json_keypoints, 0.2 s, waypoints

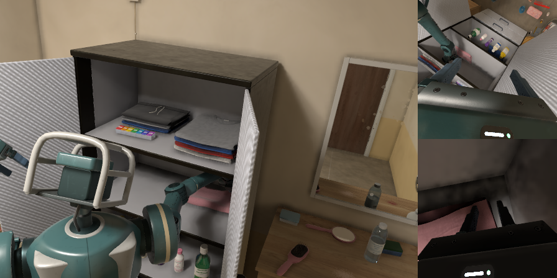R 498 -734 879, 27 -48 -84, -71 -68 17, 42. L 363 187 1213, 11 -62 -78, 61 66 -44, 110. Camera -732 6 1799, 83 -38 -41, -38 -92 8
{"right": {"points": [466.4, -675.8, 979.6, 520.3, -712.4, 874.1, 476.3, -754.7, 884.5]}, "left": {"points": [350.5, 261.5, 1306.5, 403.1, 230.2, 1184.5, 323.6, 144.6, 1241.5]}}

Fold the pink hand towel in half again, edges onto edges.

{"right": {"points": [466.5, -669.2, 990.8, 519.0, -705.5, 884.6, 475.2, -747.9, 895.5]}, "left": {"points": [349.8, 260.6, 1306.6, 402.6, 230.7, 1184.4, 324.2, 143.8, 1241.0]}}
